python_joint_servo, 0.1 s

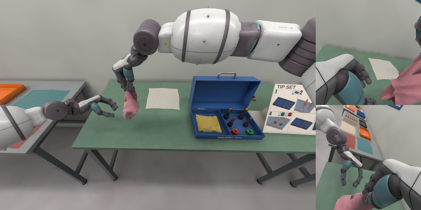R joints 121 26 -94 104 -95 53 -160, 665 143 313, 0 0 -100, 48 88 0, 0, tips 21 50 154, 31 66 155, 5 61 154. L joints 75 75 -73 111 100 -18 33, 667 258 148, 0 -76 -65, -100 1 -1, 38, tips 21 -29 153, 30 -87 155, 5 -87 155. Torso joints 479. Base. Head 0 44. Camera 198 0 646, 72 0 -69, 0 -100 0
right.servo_j([2.118, 0.461, -1.637, 1.822, -1.654, 0.923, -2.786])
right.gripper.move(0.000)
right.move_thumb(0.021, 0.050, 0.154)
right.move_index(0.031, 0.066, 0.155)
right.move_middle(0.005, 0.061, 0.154)
left.servo_j([1.306, 1.314, -1.265, 1.939, 1.748, -0.310, 0.570])
left.gripper.move(0.038)
left.move_thumb(0.021, -0.029, 0.153)
left.move_index(0.030, -0.087, 0.155)
left.move_middle(0.005, -0.087, 0.155)
torso.move(0.479)
base.move(0.000, 0.000, 0.000)
head.move(0.000, 0.767)

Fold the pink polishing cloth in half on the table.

right.servo_j([2.117, 0.461, -1.637, 1.822, -1.654, 0.923, -2.787])
right.move_thumb(0.024, 0.076, 0.144)
right.move_index(0.029, 0.048, 0.148)
right.move_middle(0.007, 0.053, 0.150)
left.servo_j([1.316, 1.294, -1.286, 1.950, 1.646, -0.297, 0.669])
left.gripper.move(0.039)
left.move_thumb(0.021, -0.028, 0.153)
